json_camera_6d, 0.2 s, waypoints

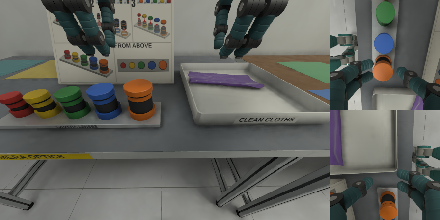R 101 -111 185, 0 76 65, 1 65 -76, 40, tips 0 -29 145, 12 28 146, -12 28 147. L -102 -114 183, 0 76 65, 0 -65 76, 39, tips 0 29 146, 12 -28 146, -12 -28 147. Base. Head 0 40. Camera 196, 0 -77 -64
{"right": {"position": [0.101, -0.111, 0.185], "rotation": [1.000, -0.004, 0.006, 0.007, 0.652, -0.758], "gripper": 0.040, "thumb": [0.000, -0.029, 0.145], "index": [0.012, 0.028, 0.146], "middle": [-0.012, 0.028, 0.147]}, "left": {"position": [-0.102, -0.114, 0.183], "rotation": [-1.000, 0.002, 0.001, -0.001, -0.651, 0.759], "gripper": 0.039, "thumb": [0.000, 0.029, 0.146], "index": [0.012, -0.028, 0.146], "middle": [-0.012, -0.028, 0.147]}, "base": [0.000, 0.000, 0.000], "head": [0.001, 0.699]}

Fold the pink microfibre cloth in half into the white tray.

{"right": {"position": [0.102, -0.110, 0.185], "rotation": [1.000, -0.005, 0.006, 0.008, 0.659, -0.752], "gripper": 0.040, "thumb": [0.000, -0.029, 0.146], "index": [0.012, 0.028, 0.147], "middle": [-0.012, 0.028, 0.147]}, "left": {"position": [-0.101, -0.114, 0.182], "rotation": [-1.000, 0.008, -0.006, -0.010, -0.647, 0.762], "gripper": 0.040, "thumb": [0.000, 0.030, 0.146], "index": [0.012, -0.028, 0.147], "middle": [-0.012, -0.028, 0.147]}, "base": [-0.002, 0.030, -0.002], "head": [0.007, 0.697]}
